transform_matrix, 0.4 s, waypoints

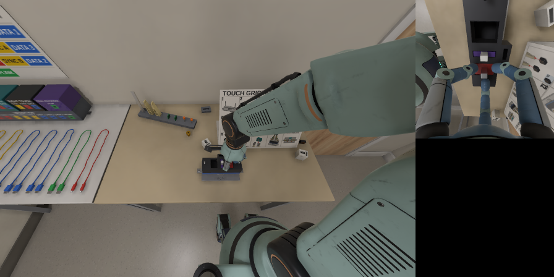R 273 115 112, -3 -4 -100, 88 -48 0, 29, tips 0 -23 146, 20 12 146, -18 12 146. Base. Head 0 58. Camera 41 211 666, 53 0 -85, 0 -100 0
matrix: 0.478 0.878 -0.025 0.273 0.877 -0.479 -0.036 0.115 -0.044 -0.005 -0.999 0.112; gripper: 0.029; thumb: 0.000 -0.023 0.146; index: 0.020 0.012 0.146; middle: -0.018 0.012 0.146
base: 0.000 0.000 0.000
head: -0.002 1.012

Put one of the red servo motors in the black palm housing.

matrix: 0.479 0.878 -0.016 0.276 0.877 -0.479 -0.036 0.114 -0.039 0.003 -0.999 0.146; gripper: 0.034; thumb: 0.000 -0.022 0.146; middle: -0.024 0.013 0.148
